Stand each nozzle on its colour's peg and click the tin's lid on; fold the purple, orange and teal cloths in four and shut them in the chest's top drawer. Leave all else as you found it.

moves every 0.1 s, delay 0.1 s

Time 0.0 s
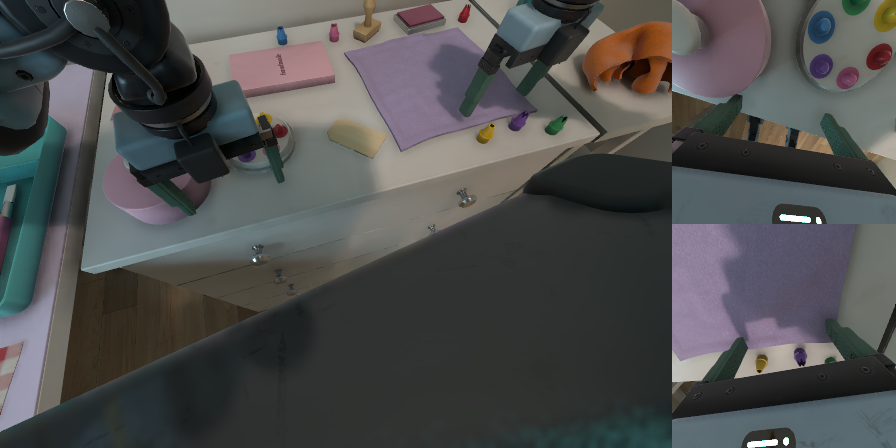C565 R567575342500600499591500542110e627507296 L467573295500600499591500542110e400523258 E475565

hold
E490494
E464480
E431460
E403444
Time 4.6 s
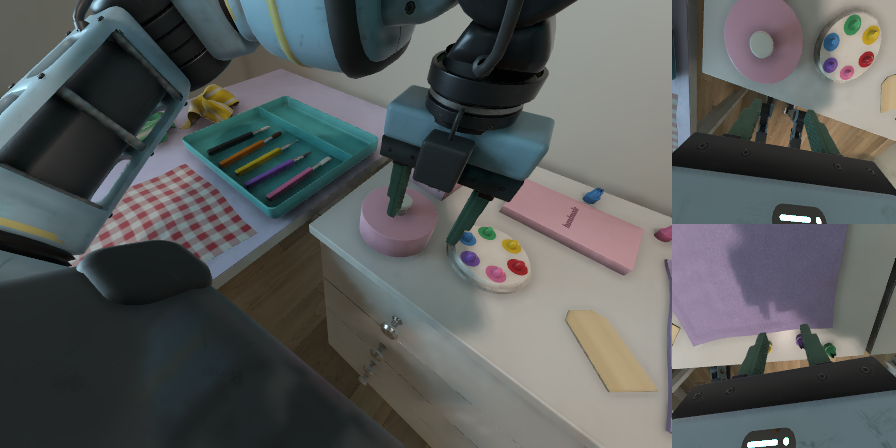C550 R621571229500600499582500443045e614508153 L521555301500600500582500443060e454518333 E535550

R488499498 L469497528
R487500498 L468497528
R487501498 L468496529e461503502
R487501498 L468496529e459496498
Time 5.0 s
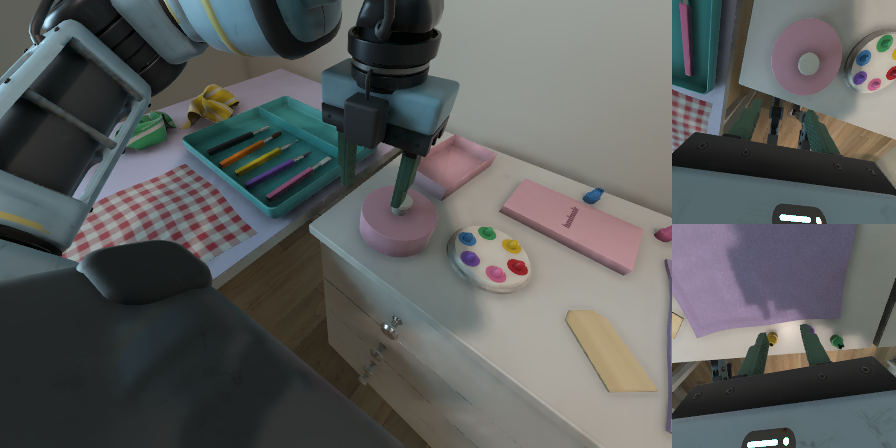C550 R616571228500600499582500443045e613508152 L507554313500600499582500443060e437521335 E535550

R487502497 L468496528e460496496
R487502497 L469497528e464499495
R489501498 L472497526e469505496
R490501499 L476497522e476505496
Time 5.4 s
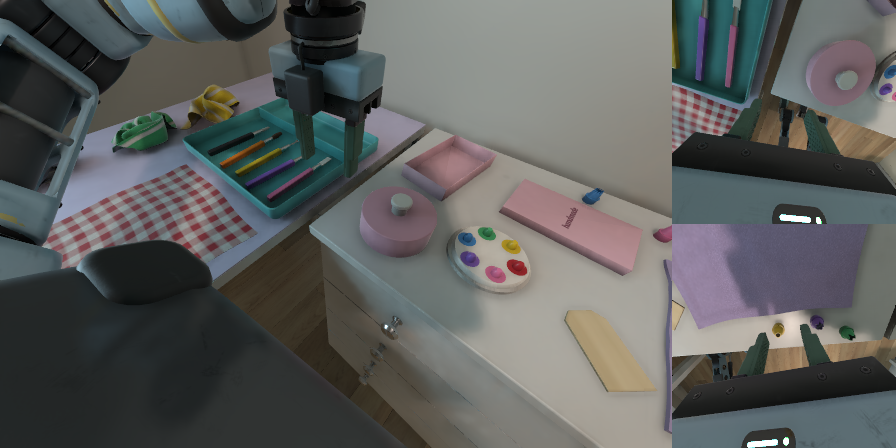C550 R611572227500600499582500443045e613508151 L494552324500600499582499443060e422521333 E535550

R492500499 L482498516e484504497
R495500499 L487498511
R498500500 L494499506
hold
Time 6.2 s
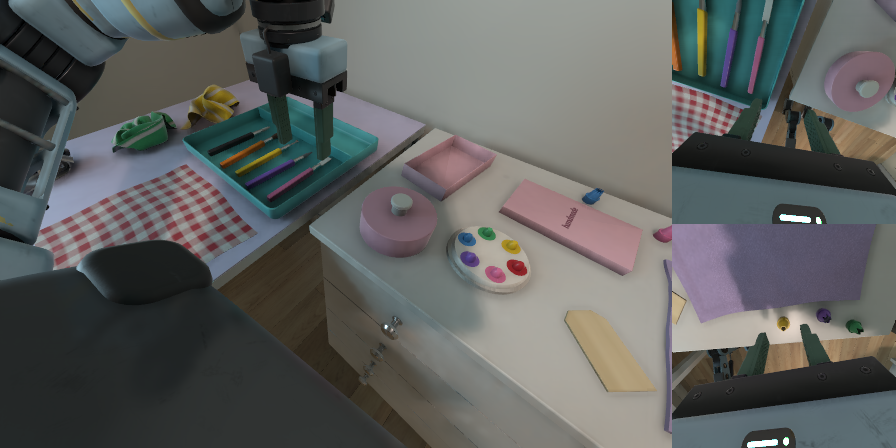C550 R608572227500600499583500444045e613508151 L488552330500600500582500443060e416522332 E535550

E455504
E421507
E390510
E371512
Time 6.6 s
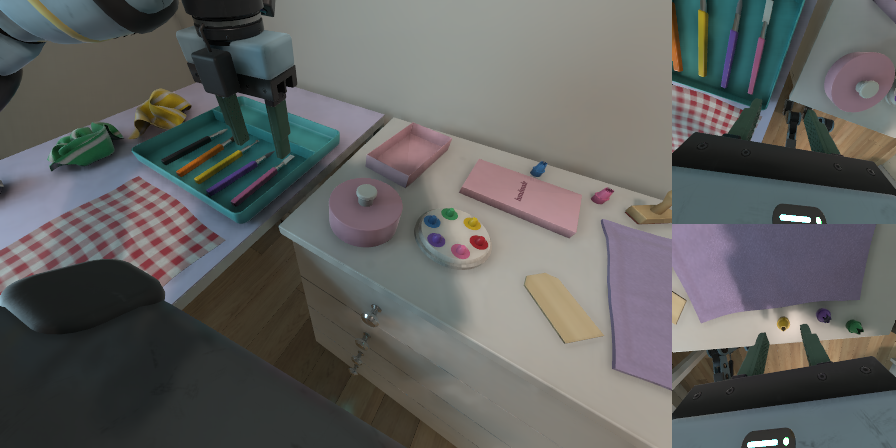C551 R606571256500600499595500468045e631508185 L463551323500600500595500468060e392522306 E519551

E366513
E377512
E401510
E437506
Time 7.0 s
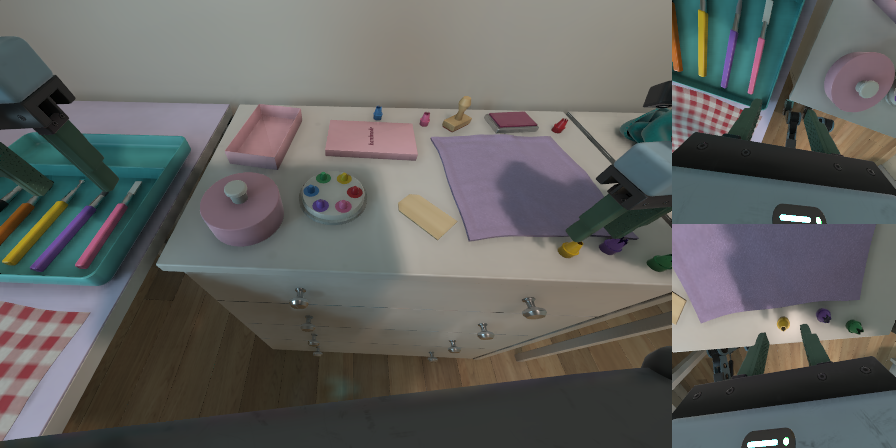C554 R579571308501600500598500521045e638507259 L422551291500600500598500521060e371521240 E488554

hold
hold
hold
hold
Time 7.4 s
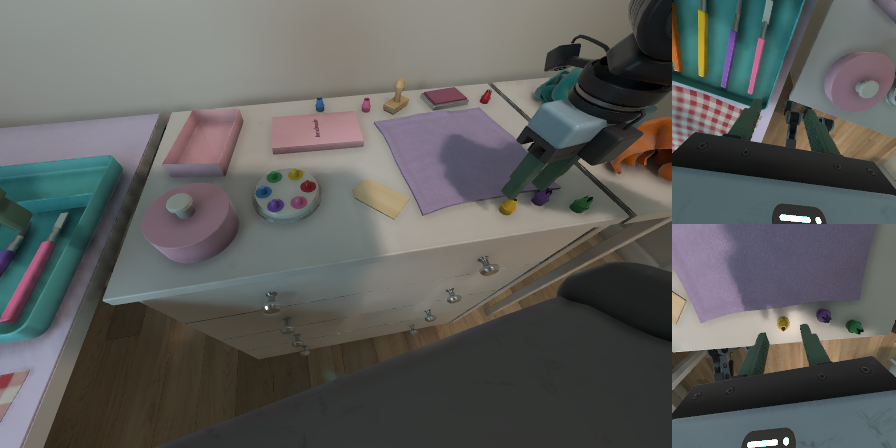C555 R571570316501600500595500532045e634507274 L416550282500600500595500531060e371521226 E482555

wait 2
R500501500500500500491
R500502500
R500504500
R500506500
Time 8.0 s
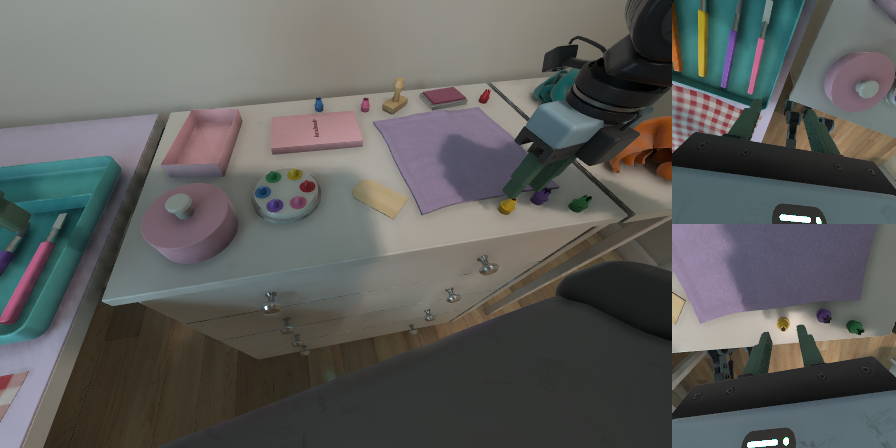C555 R571571316501600500595500532036e634507274 L416550282500600500595500531060e371521226 E482555

R500506500
R500506499500500501500
R500506499
R500506500
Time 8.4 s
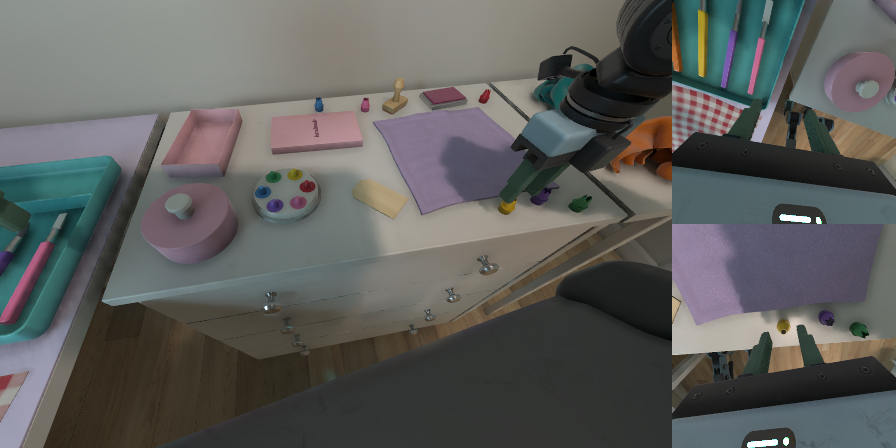C555 R571574316500600500595500532036e635508274 L416550282500600500595500531060e371521226 E482555

R499506500
R499506500
R500506500501500500500
R500505500
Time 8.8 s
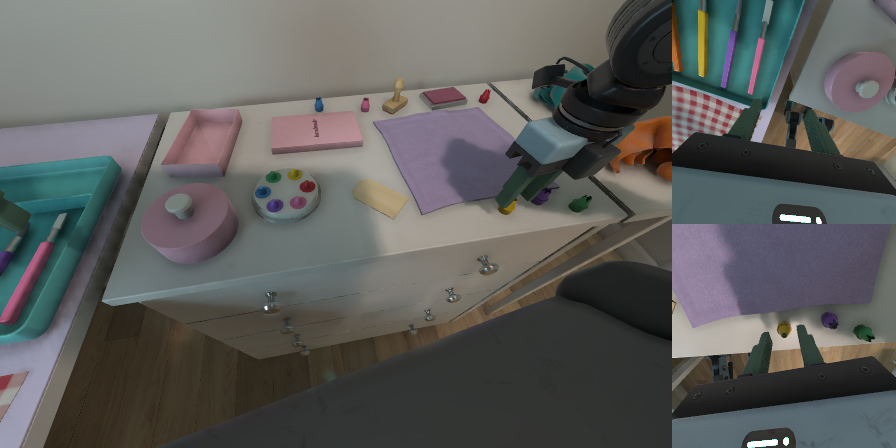C555 R570577316500600500595500532036e635509275 L416550282500600500595500531060e371521226 E482555

R500505500
R500506500
R500506500
R500506500
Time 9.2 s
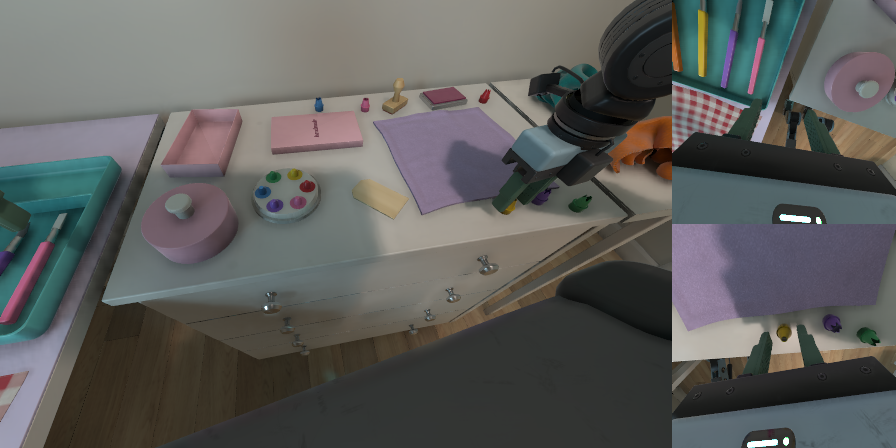C555 R570579316500600500595500532036e635510275 L416550282500600500595500531060e371521226 E482555

R500506500
R500505500
R500504500
R500504500
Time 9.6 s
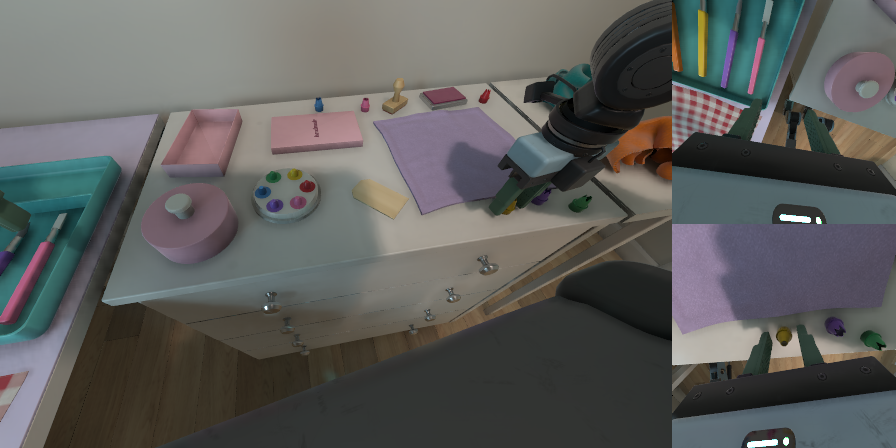C555 R570581316500600500595500532036e635510276 L416550282500600500595500531060e371521226 E482555

hold
hold
hold
R500500500500500500497
R500500500500500500497
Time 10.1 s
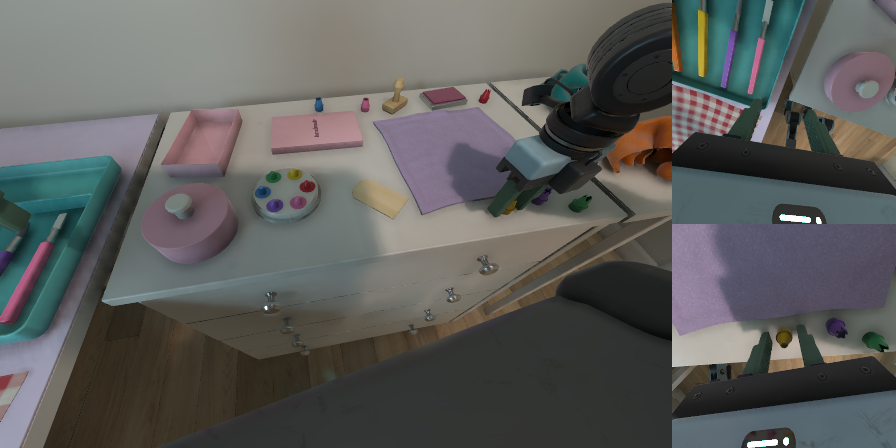C555 R570582316500600500595500532036e635511276 L416550282500600500595500531060e371521226 E482555

R500500500500500500497
hold
R500500500500500500497
hold
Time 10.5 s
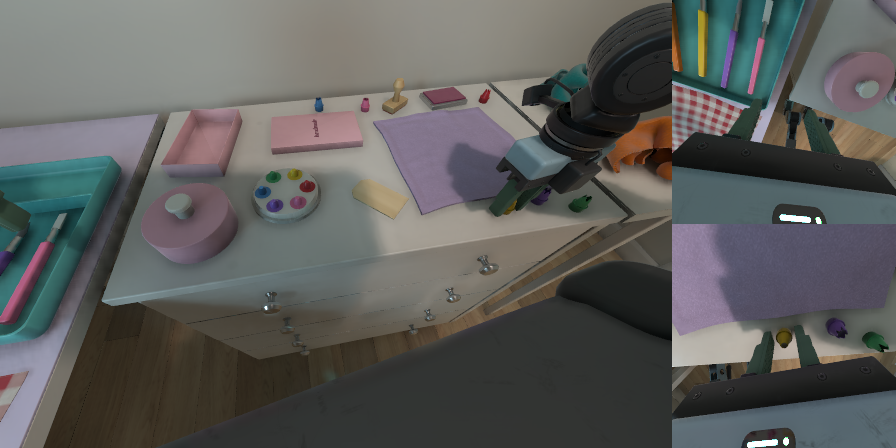C555 R570582316500600500595500532027e635511276 L416550282500600500595500531060e371521226 E482555

R500500500500500500497
hold
R500500500500500500497
hold
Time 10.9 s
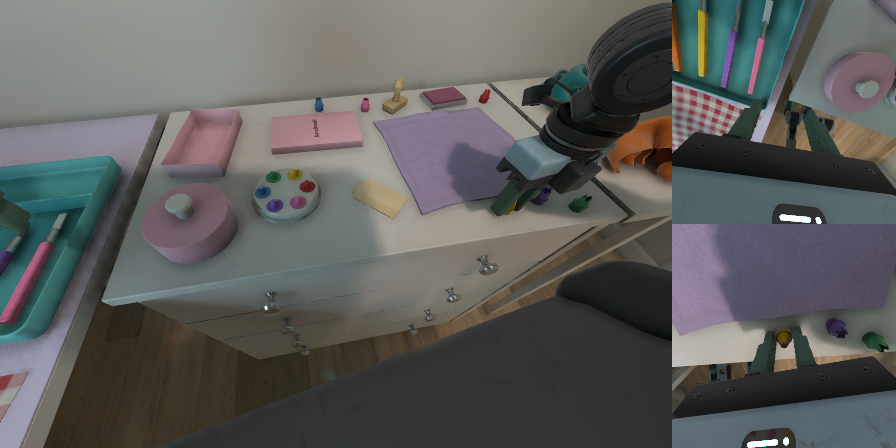C555 R570582316500600500595500532022e635511276 L416550282500600500595500531060e371521226 E482555

R500500500500500500497
hold
R500500500500500500497
R500500500500500500497
R500500500500500500497
R500500500500500500497
R500500500500500500497
R499496501500500500497
R498484501500500500497
R498474501500500500497
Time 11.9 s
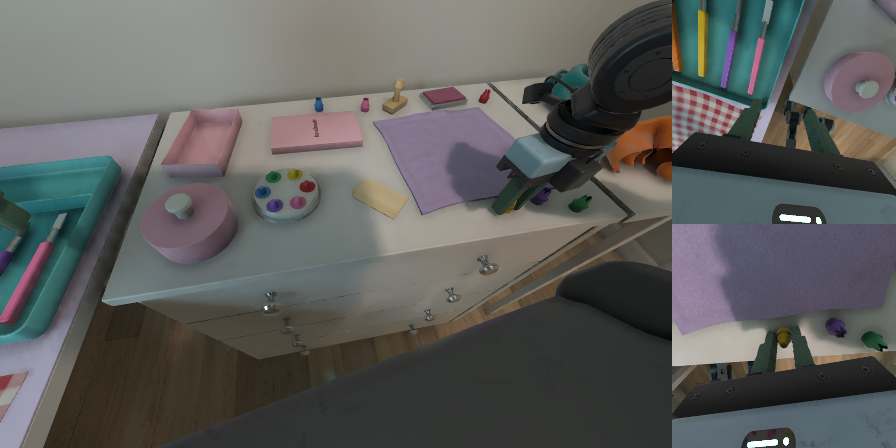C555 R570579316500600500595500532021e634509276 L416550282500600500595500531060e371521226 E482555

R497469502500500500497
R497469502499500500497
R497470502499500500497
R498471502500500500497
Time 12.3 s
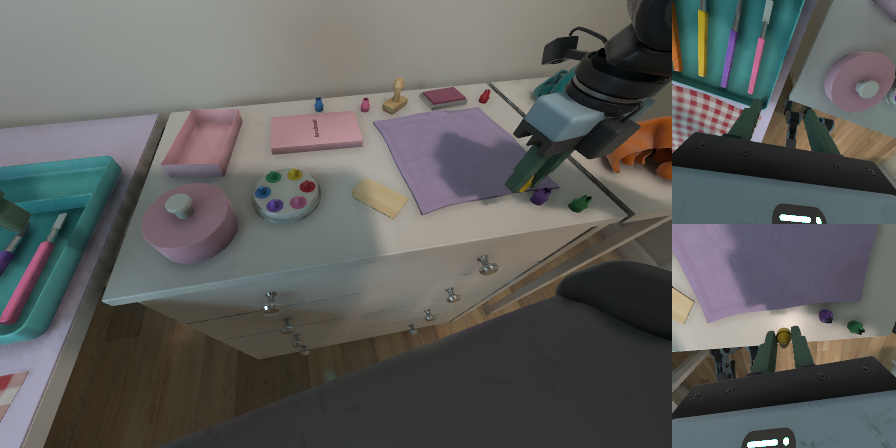C555 R569566317500600500595500532021e632503274 L416550282500600500595500531060e371521226 E482555

R498476501500500500497
R498482501500500500497
R499491501500500500497
R500498500500500500497
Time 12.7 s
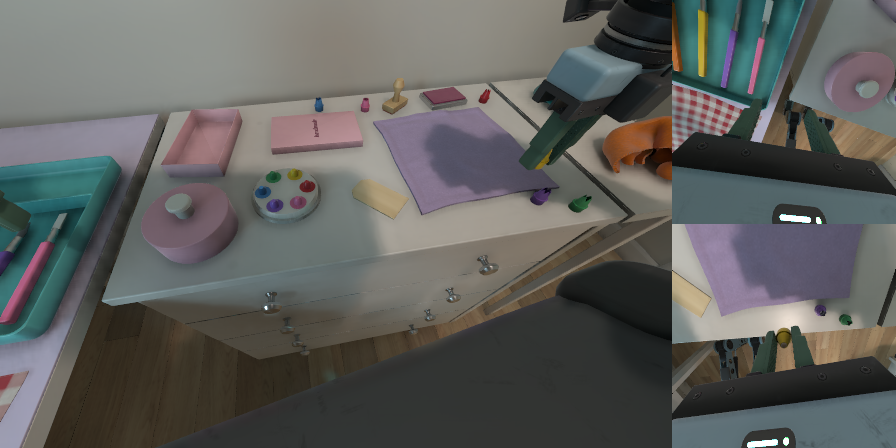C555 R568558317500600500595500532021e631500273 L416550282500600500595500531060e371521226 E482555

R500500500500500500497
R500500500500500500497
R500500500500500500497
R502501500500500500497
R504501500501501500497
R507500500502502500497
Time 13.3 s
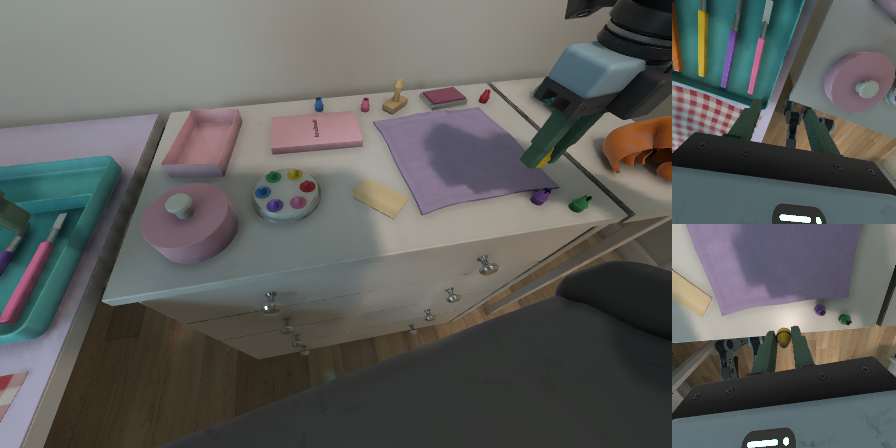C555 R569558317500600500595500532021e632501272 L416550282500600500595500531060e371521226 E482555

R511501499502503500497
R513502499502503501497
R514503499503503501497e513518490
R514504498504503501497e513519489
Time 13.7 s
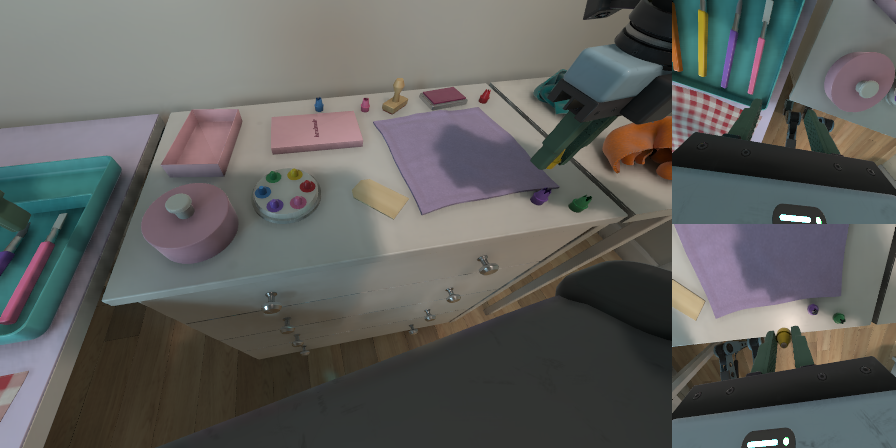C555 R573558317498600503596501528021e637507269 L416550282500600500595500531060e371521226 E482555

R512505498505503501497e514524491
R510506499505503502497e513528493
R507507500505502502497
R504507500505501502497
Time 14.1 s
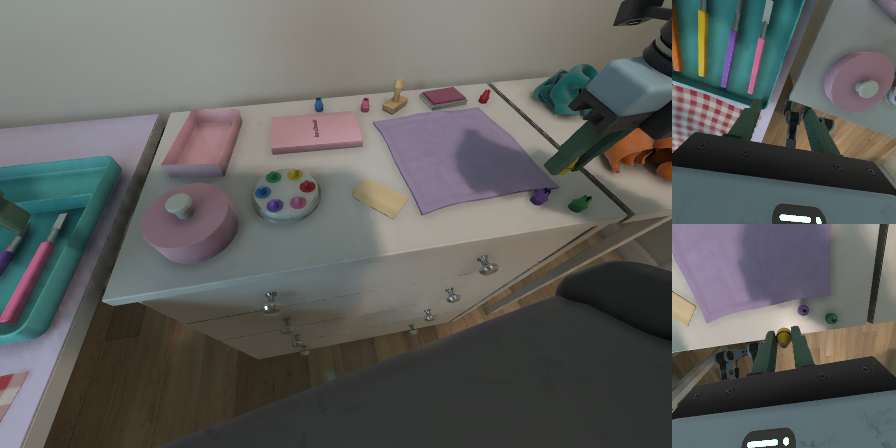C555 R578561317496599511597501524021e642519266 L416550282500600500595500531060e371521226 E482555

R500507501505500502497
R496507502506499502497e502529506
R492506503506498501497e501528509
R490504503506498501497e497527513
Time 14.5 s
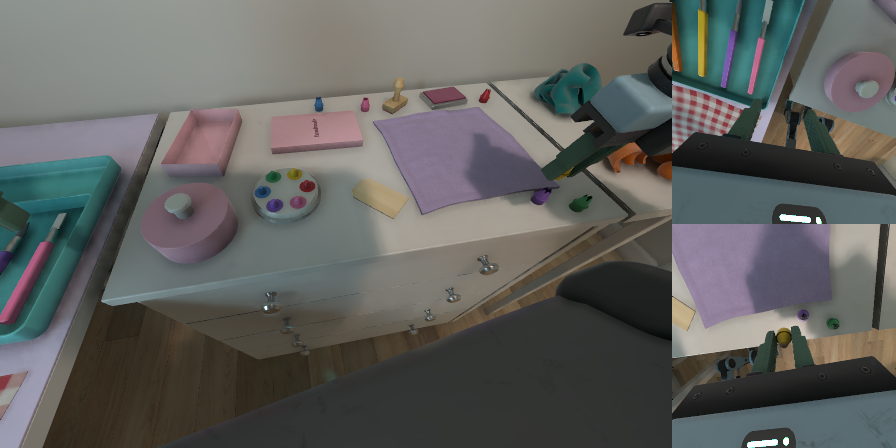C555 R577564317493598519597502525021e644532268 L416550282500600500595500531060e371521226 E482555

R488503503506498501497e496524514 Le501500500
R487501504506497501497e495520515
R488499504505497501497e494515513
R488499503505498501497e493514513
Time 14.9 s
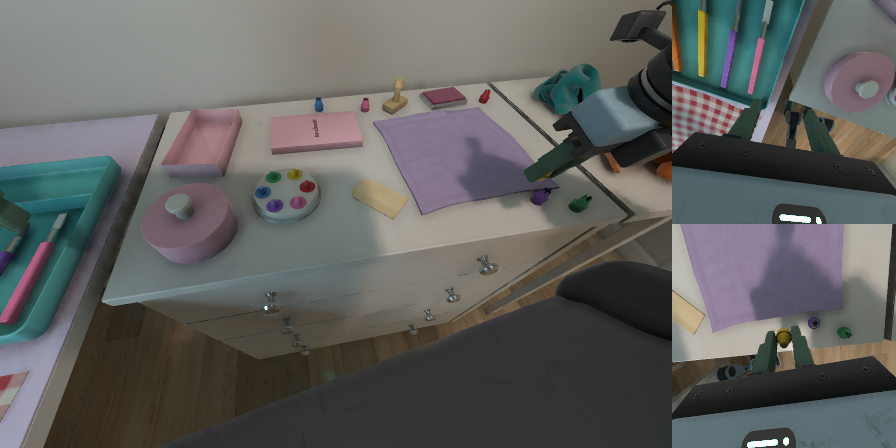C555 R572564319491596527596501529021e641541274 L416550282500600500595500531060e371521226 E482555

R490498502504498500497e495510511
R492498502503498500497
R495499501502499500497
R498500500501500500497
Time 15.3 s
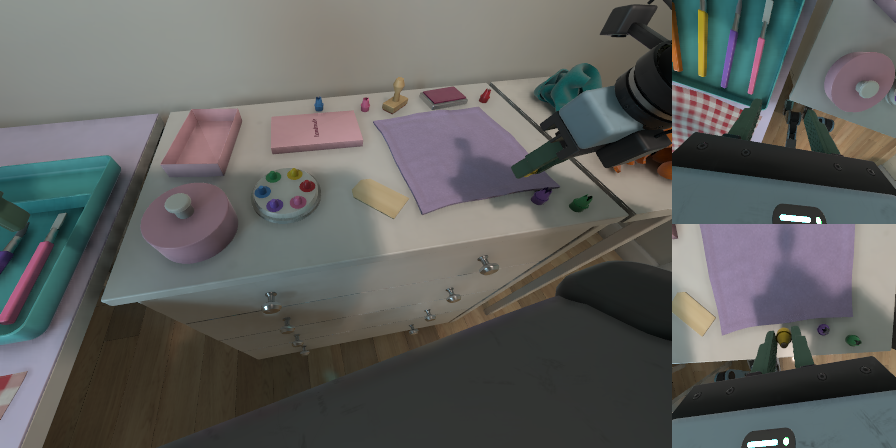C555 R568563320489594532595500531021e639544278 L417550282500600500595500531060e371521226 E482555

R500500500500500500497
R500500500500500500497
R500500500500500500497
R500500500500500500497
R494500501499500500497
